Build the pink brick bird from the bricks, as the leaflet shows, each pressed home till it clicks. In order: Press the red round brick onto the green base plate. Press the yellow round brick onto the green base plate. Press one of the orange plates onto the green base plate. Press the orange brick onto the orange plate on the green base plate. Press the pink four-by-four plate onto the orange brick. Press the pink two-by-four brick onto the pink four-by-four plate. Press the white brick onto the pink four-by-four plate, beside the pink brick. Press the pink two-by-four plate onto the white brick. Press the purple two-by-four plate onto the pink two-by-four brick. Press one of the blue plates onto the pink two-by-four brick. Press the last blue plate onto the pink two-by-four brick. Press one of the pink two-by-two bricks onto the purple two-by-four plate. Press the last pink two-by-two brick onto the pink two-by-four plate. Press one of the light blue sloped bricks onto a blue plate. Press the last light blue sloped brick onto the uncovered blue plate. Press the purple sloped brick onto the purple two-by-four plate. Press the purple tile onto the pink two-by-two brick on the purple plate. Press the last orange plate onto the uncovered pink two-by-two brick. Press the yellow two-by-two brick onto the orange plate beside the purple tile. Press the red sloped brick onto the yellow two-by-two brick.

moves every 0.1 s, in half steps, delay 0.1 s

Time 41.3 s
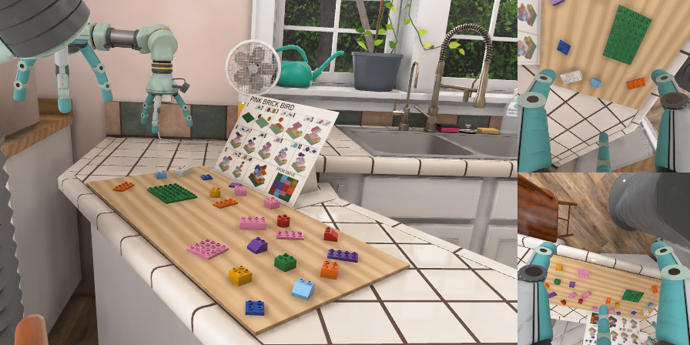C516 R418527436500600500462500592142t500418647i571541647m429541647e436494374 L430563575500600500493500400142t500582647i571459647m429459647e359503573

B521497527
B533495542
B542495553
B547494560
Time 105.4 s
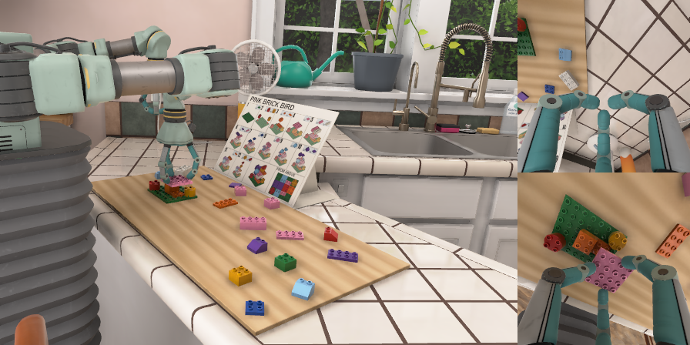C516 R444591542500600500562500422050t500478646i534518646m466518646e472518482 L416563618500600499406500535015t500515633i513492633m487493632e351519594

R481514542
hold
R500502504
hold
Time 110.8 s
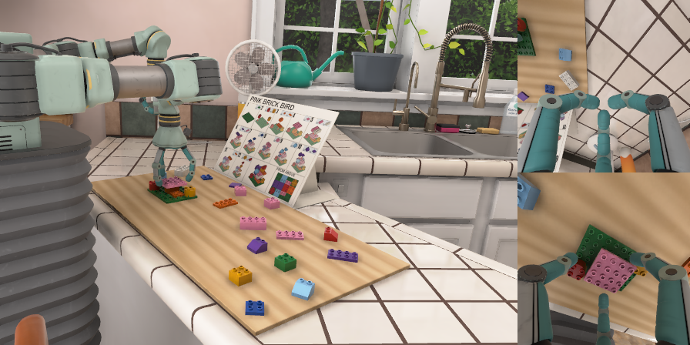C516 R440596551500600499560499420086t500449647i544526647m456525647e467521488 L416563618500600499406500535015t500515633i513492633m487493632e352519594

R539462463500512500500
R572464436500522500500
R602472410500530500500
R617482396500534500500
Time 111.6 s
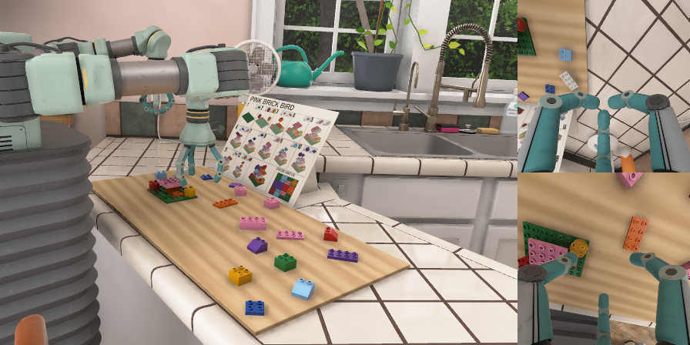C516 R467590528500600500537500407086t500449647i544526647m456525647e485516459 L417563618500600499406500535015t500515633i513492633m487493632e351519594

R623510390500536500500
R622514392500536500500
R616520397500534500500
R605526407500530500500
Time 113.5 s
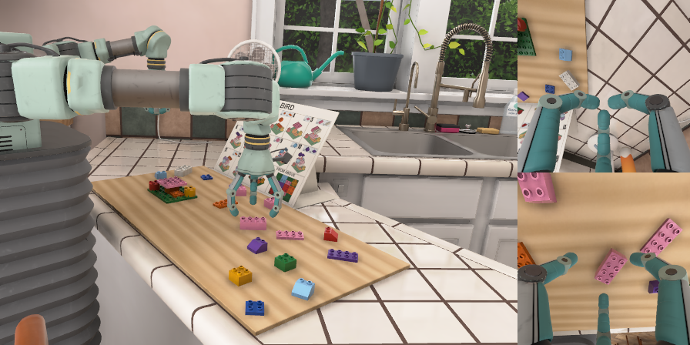C516 R500597499500600500504500400086t500449647i544526647m456525647e492520431 L417563618500600500406500535015t500515633i513492633m487493632e352519594

R496512500
R496526500
R496536500
R497532498
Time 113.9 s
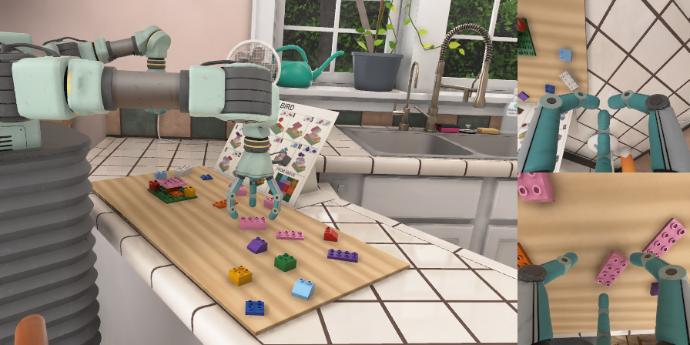C516 R500601500500600500504500400086t500449647i544526647m456525647e492522432 L417563618500600500406500535015t500515633i513492633m487493632e351519594

R497522498
hold
hold
hold
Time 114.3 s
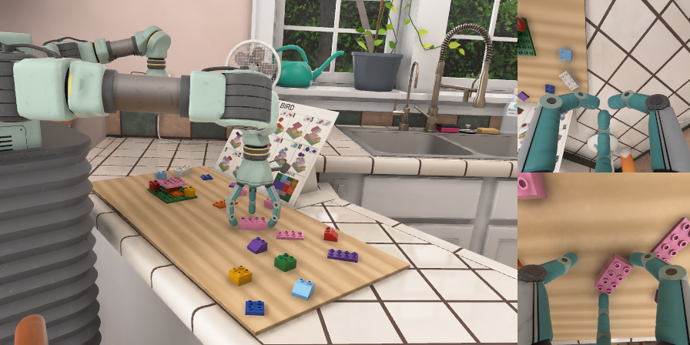C516 R500604500500600500504500400086t500449647i544526647m456525647e492524432 L417563617500600500406500535015t500515633i513492633m487493632e351519594

hold
Rt500508500i493496500m507496500
Rt500512500i490494500m510494500
Rt500512500i490494500m510494500
Rt500512500i490494500m511494500
Rt500502499i497499499m504499499
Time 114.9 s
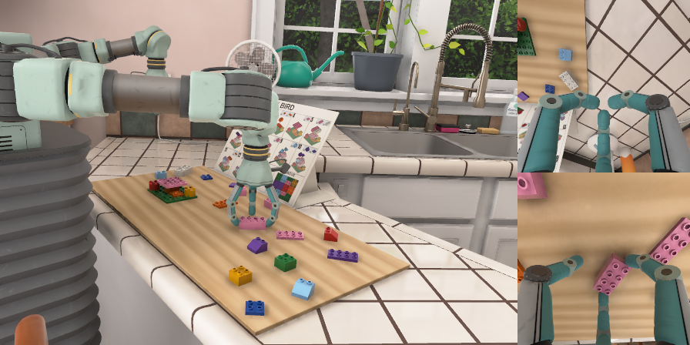C516 R500604500500600500504500400068t500461647i538521647m462521647e492524432 L417563618500600500406500535015t500515633i513492633m487493632e351519594

Rt500507498i487494497m513494497
Rt500513495i476488492m524488492
Rt500521492i467484487m532484487
Rt500515494
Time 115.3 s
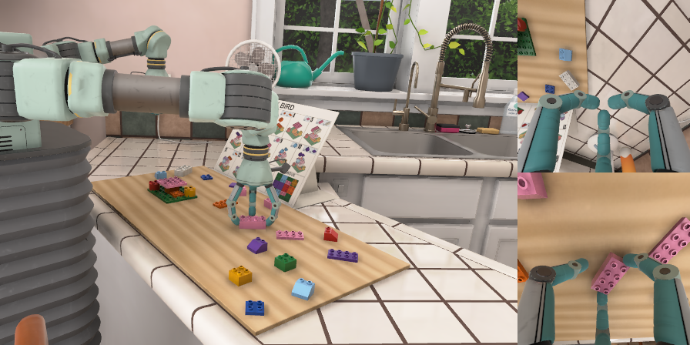C516 R500604500500600500504500400055t500473644i537515646m463514646e492524432 L417563618500600500406500535015t500515633i513492633m487493632e352519594

Rt500507497
Rt500500501i471493490m530494490
hold
Rt500501500i471494490
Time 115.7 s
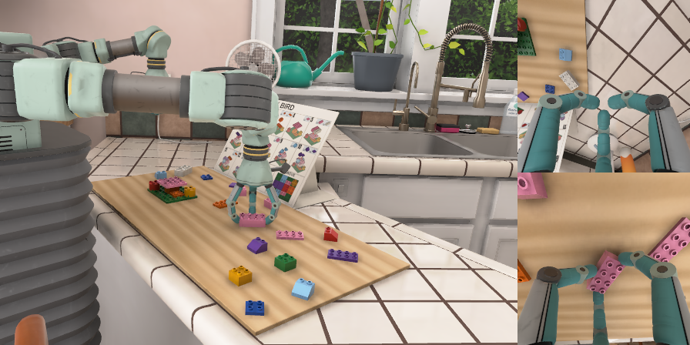C516 R500604500500600500504500400048t500480641i537510645m463510645e492524432 L417563617500600500406500535015t500515633i513492633m487493632e352519594

Ri471495491m529495491
Rm528495491
Rt500501499i472496491
Ri472496492m527495492
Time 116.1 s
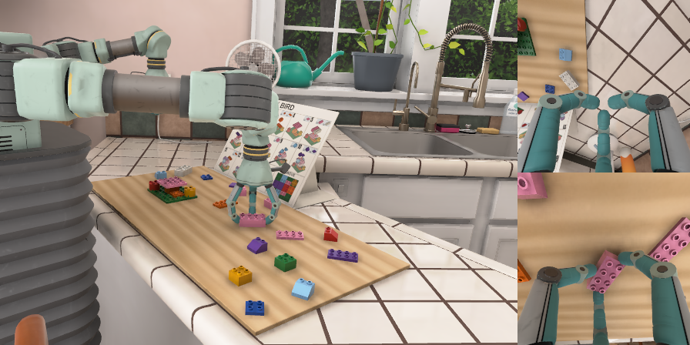C516 R500604500500600500504500400048t500480641i537510645m463510645e492524432 L417563618500600500406500535015t500515633i513492633m487493632e351519594

hold
Ri472496491
Lt500508506i507496506m493496507
Lt500526515i525486516m475486516
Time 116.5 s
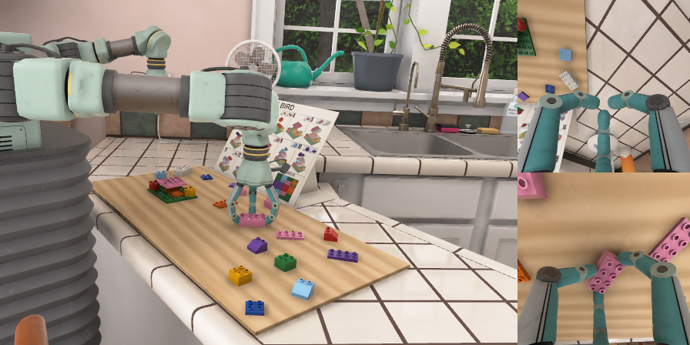C516 R500604500500600500504500400048t500480641i537510645m463510645e492524432 L417563618500600500406500535017t500517634i514492634m486492634e351519594

Lt500551516i543475516m456475516
Lt500552508i545474508m455474508
Lt500537500i536479499m464479499
Lt500520496
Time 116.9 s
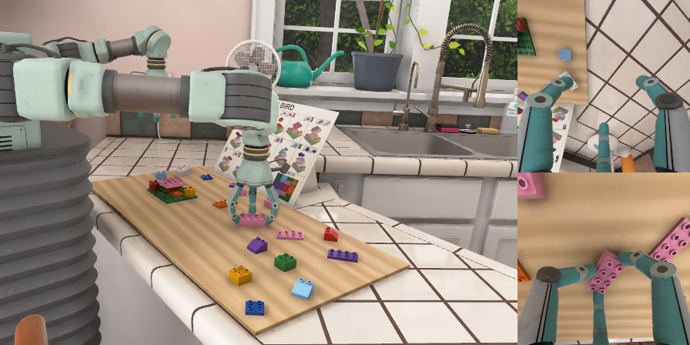C516 R500604500500600500504500400048t500480641i537510645m463510645e492524432 L417563618500600500406500535128t500573649i562464649m438464649e351519594

hold
Lt500505499
Lt500503499
R495492501t500502499i470495490m529494490 Lt500491500i495503499m505503499
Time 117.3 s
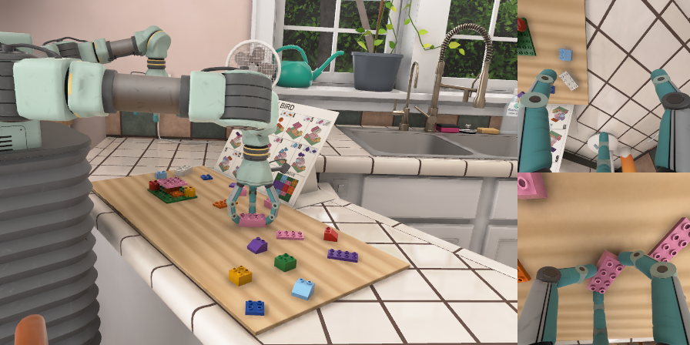C516 R500604500500600500504500400048t500480641i537510645m463510645e492524432 L417563618500600500406500535142t500583647i571459647m429459647e351519594

R484480511500496500500 Lt500487500i490506500m510506500
R462466531498490499500 Lt500488500m510505500
R431456559497482498500t500502499m530494490 Lt500492499i491505499m510505499
R405452580496474495500 Lt500494499i491505499m509505499
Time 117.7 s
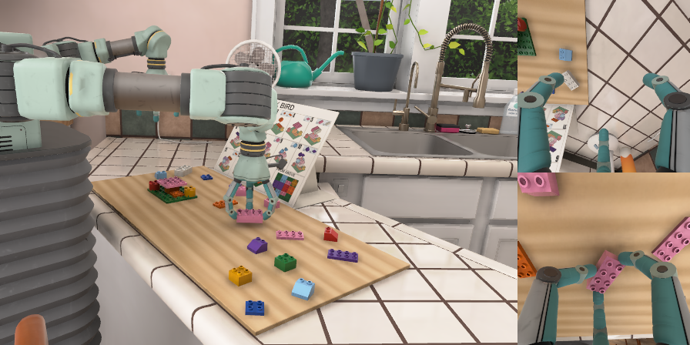C516 R495600503500600499508499400048t500480641i537510645m463510645e492522436 L417563617500600500406500535122t500568647i560466647m441466647e351519594

R386456595495470497500 Lt500495500i491505500m509506500
R379460600495468497500i469495490 Lt500495500i490506500m511506500
R378466601495466497500 Lt500493500i490506500m509505500
R377470603495466497500 Lt500492500i496502500m504502500
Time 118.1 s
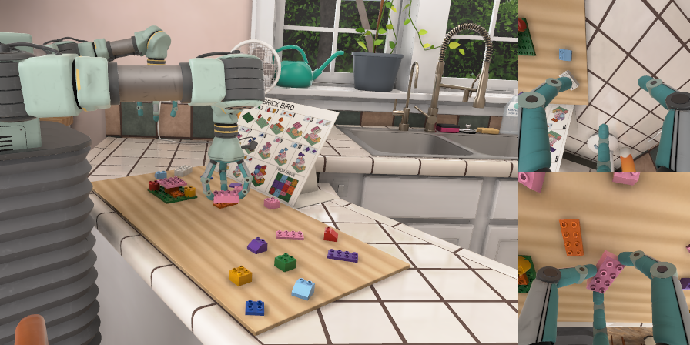C516 R477594519503600496525496403048t500480641i537510645m463510645e487517454 L417563618500600499406500535098t500561647i548472647m453473647e352519594

R377472603494466499500 Lt500492500i496502500m503502500
R377476603496466500500 Lt500498500i498501500
R377480603496466500500 Lt500496500i488507499m512507499
R380488601496466500500e410506625 Lt500498500i499501500m501501500
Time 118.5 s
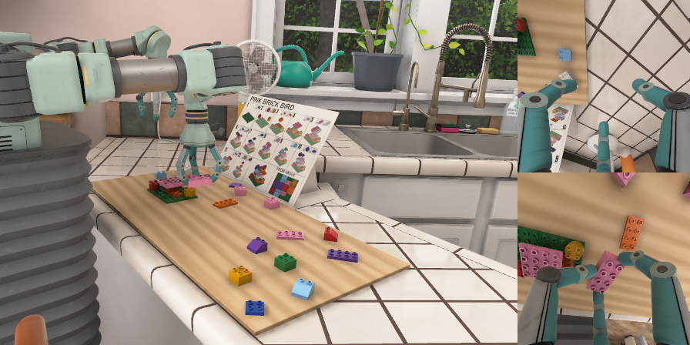C516 R457590537504600494543492410048t500480641i537510645m463510645e477514475 L416563618500600499406500535087t500555647i543475647m457475646e351519594

R386494595496468500500 Lt500496500
R402502581496472500500
R428510557498480499500
R456514534498488499500i469496490 Lm499499500
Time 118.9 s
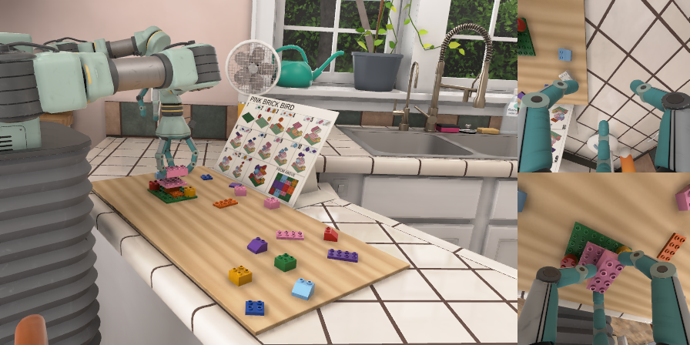C516 R441590551506599491557490419048t500480641i537510645m463510645e462515492 L416564618500600499406500535085t500551647i544475647m457475647e352519594

R478512513
hold
Ri469495490
R499496497
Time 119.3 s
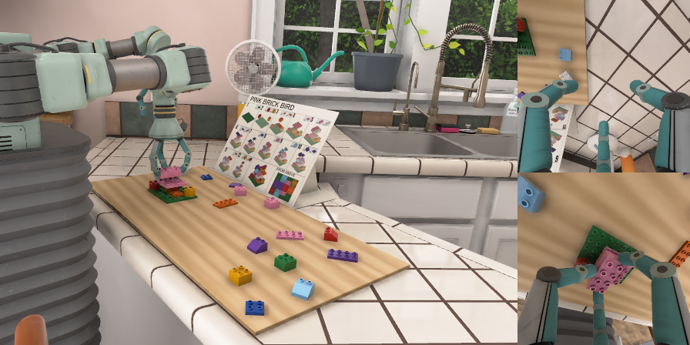C516 R438592553506599491559489420048t500480640i536511645m463510645e460517494 L417563618500600499406500535086t500551647i544475647m456475647e352519594

hold
hold
Rm530495490
hold
R502496497 L501496494
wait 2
R500498496m531495490
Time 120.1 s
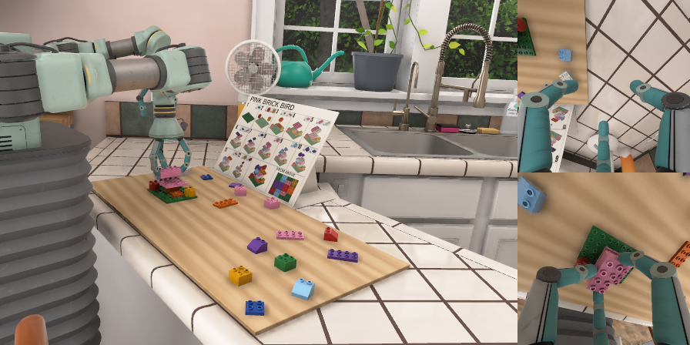C516 R438592553506599491559489420048t500480640i536511645m463510645e460517494 L417563617500600499406500535086t500551647i544475647m456475647e352519594

hold
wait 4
R500504496498498496500
R500508496496498495500
R499510495
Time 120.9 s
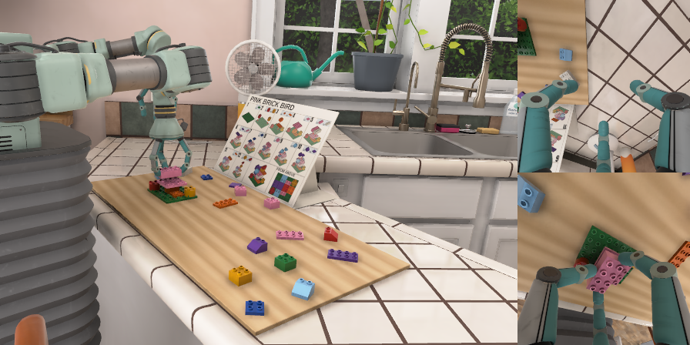C516 R439593553508599490559488421048t500480640i537511645m463510645e459517494 L417563617500600499406500535086t500551647i544475647m456475647e352519594

R500508496
R501506494498500499500
R501504494
hold
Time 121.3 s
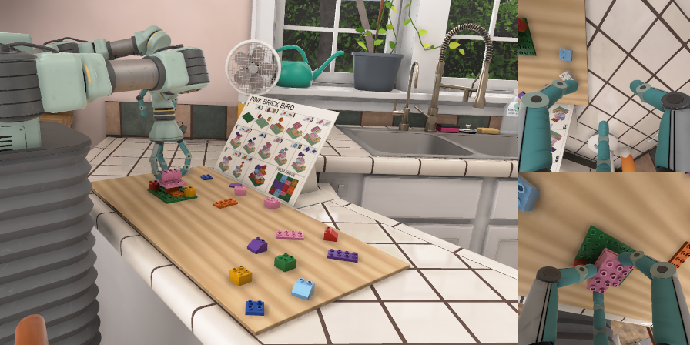C516 R439594553509599489559486421048t500480640i537511645m463510645e459518495 L417563617500600499406500535086t500551647i544475647m456475647e352519594

hold
Rm531496490
hold
R499498497
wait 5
R499506497
R499516497
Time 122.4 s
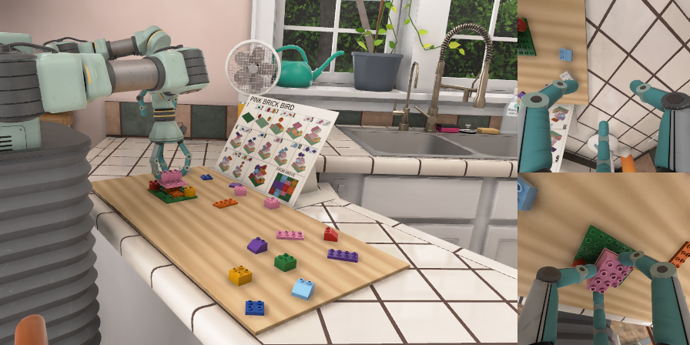C516 R439594553509599489559486421048t500480640i537511645m463510645e458518495 L417563617500600499406500535086t500551647i544475647m456475647e352519594

R499526497
R499534497
R499532497
R499528497i470492490m530493490
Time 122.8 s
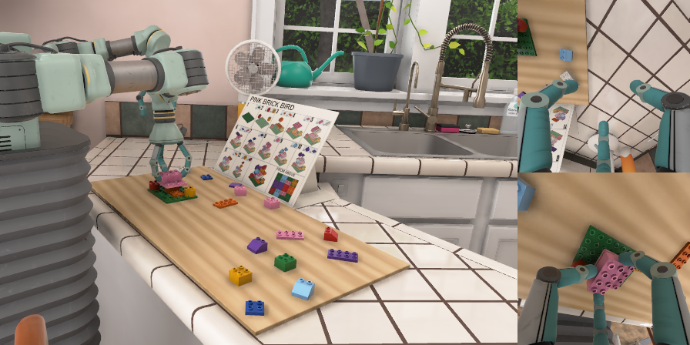C516 R439596553509599489559486421048t500481640i536511645m464511644e458519496 L417563617500600500406500535086t500551647i544475647m456475647e352519594

Rt500502500
hold
hold
hold
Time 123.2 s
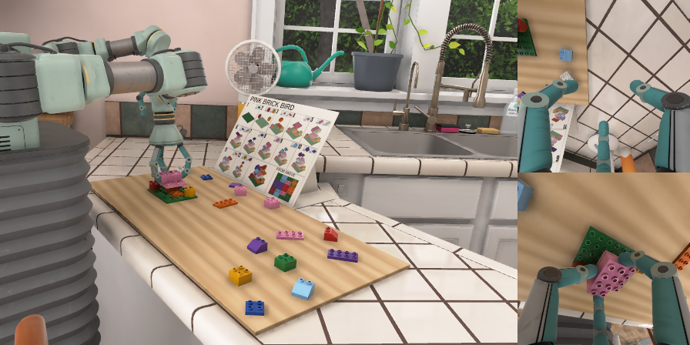C516 R439597553509599489559485421047t500481640i536511644m463511644e458519496 L417563617500600500406500535086t500551647i544475647m456475647e352519594

R498524496
R498526496
hold
R500524496
Ri470494491
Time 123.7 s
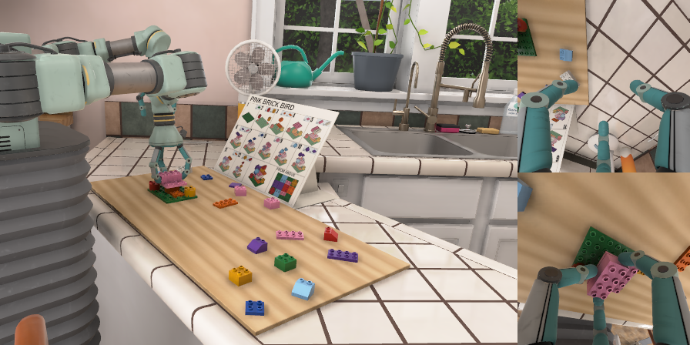C516 R439598553509599489559485421047t500481640i536510644m463510644e458520496 L417563617500600500406500535086t500551647i544475647m456475647e352519594

Rt500501500m530494492
hold
Ri471494491
Rm529494492
hold
R499514497t500501500i486496497m515495497
R498502496t500501500i500500501m501500500
R498496496t500499500i501501500m499501500
Rt500497500i502502500m498502500
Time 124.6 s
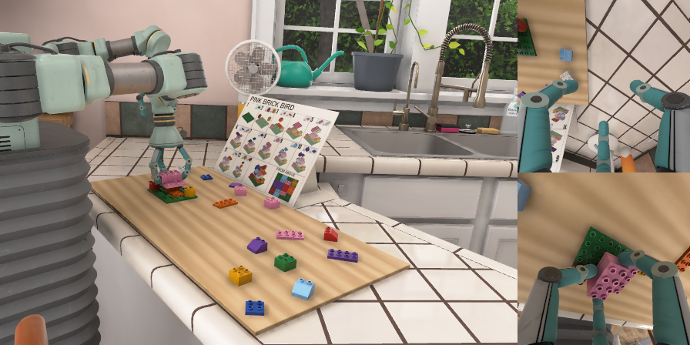C516 R439598553509599489559485421049t500481641i538510644m462510644e458520496 L417563617500600499406500535086t500551647i544475647m456475647e352519594

Rt500495500i502502500m498502500
Rt500485503i505507501m495507501
Rt500479504i507512502m493512502
Rt500480504i505511502m496511502
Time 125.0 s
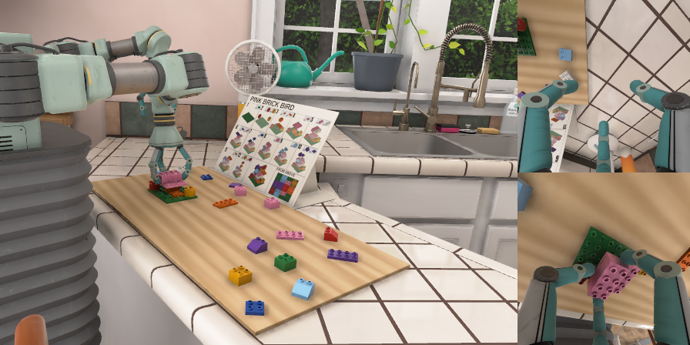C516 R438598553509599489559486421062t500471643i541515645m458515645e458520496 L417563617500600499406500535086t500551647i544475647m456475647e352519594

Rt500487503i501507501m500507502
R501498498t500493502i497502501m503502501
R499496497i497501500m503501500
R499494497m502500500
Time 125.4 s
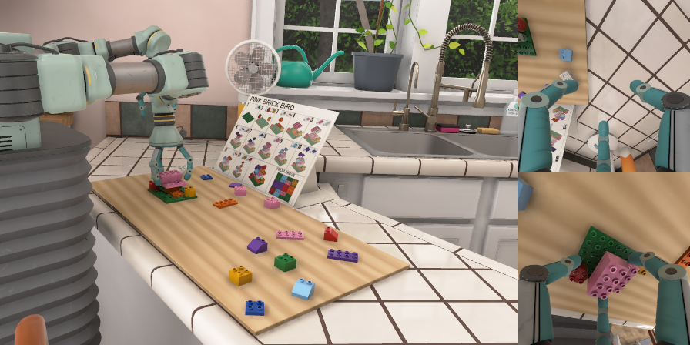C516 R439598553509599489559486421081t500453647i543524647m457523647e458520496 L417563618500600499406500535086t500551647i544475647m456475647e352519594

R499480497t500499500
R499460497
R499446497
R499442497
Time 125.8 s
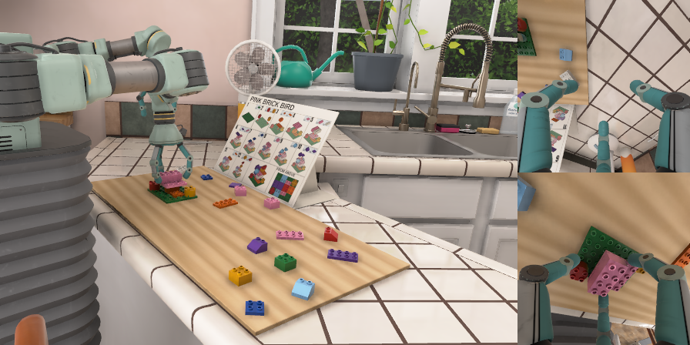C516 R439594553509599489560486421080t500452647i542524647m458524647e458517495 L417563617500600499406500535086t500551647i544475647m456475647e352519594

R500454496
R500470496
R500486496
hold
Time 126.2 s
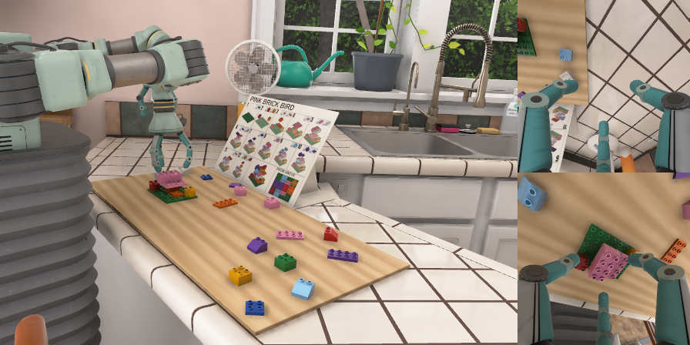C516 R439587553509599489560486421080t500452647i542524647m458524647e458513495 L417563617500600499406500535086t500551647i544475647m456475647e352519594

hold
hold
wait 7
R497492498509500505500t500508500i493496500m507496500
R495488501514500511500t500512500i490494500m511494500
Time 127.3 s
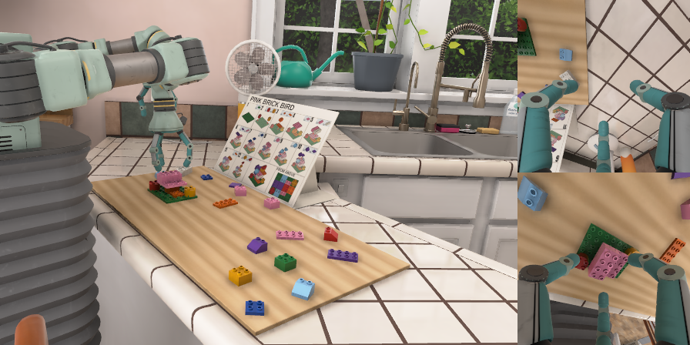C516 R438587553509599489560486421077t500453647i541523647m459523647e458513495 L417563617500600499406500535086t500551647i544475647m456475647e352519594

R496496502519500514500t500512500i490494500m511494500
R496508502517500515500t500512500i489494500m511494500
R497512501513502510500t500513500i489494500m511494500
Rt500511500i489494500m510494500
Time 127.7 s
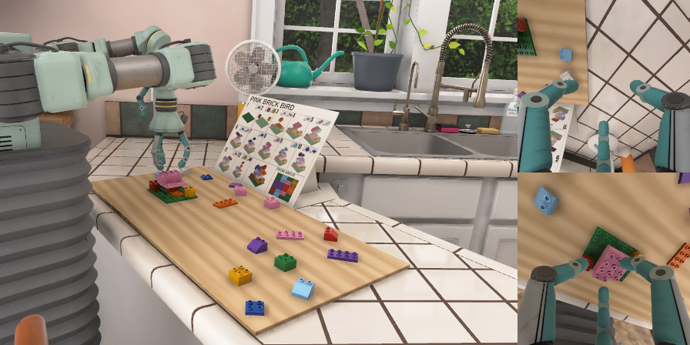C516 R438588554501600499560498420046t500470647i528516647m473515647e464516490 L417563617500600499406500535086t500551647i544475647m456475647e352519594

Rt500506500i495497500m505497500
Rt500501500m501499500
Rt500505498i495497498m505497498
Rt500501500i498499500m502499500
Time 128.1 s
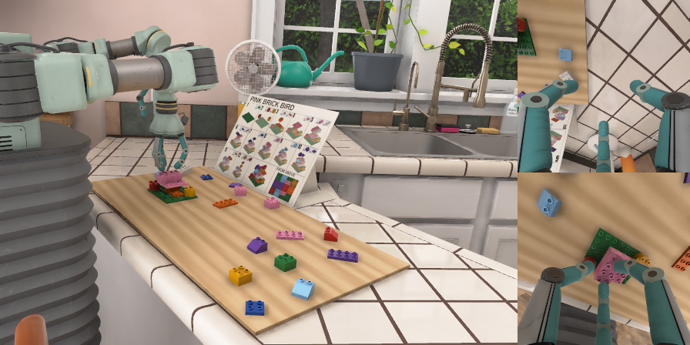C516 R437588554500600500559500420033t500476647i522512646m478512646e464516490 L417563617500600499406500535086t500551647i544475647m456475647e352519594

hold
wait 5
R500504496
R500512496
R500524496
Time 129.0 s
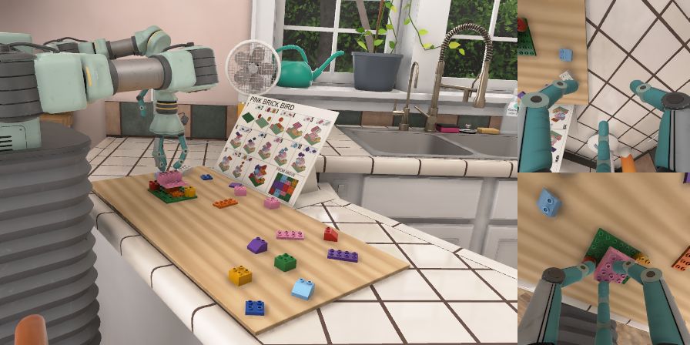C516 R437589554500600500559500420031t500477647i520512647m480511647e464517490 L417563617500600499406500535086t500551647i544475647m456475647e352519594

R500530496
R500534496
R501540494
R505538496m498503503 L501500498
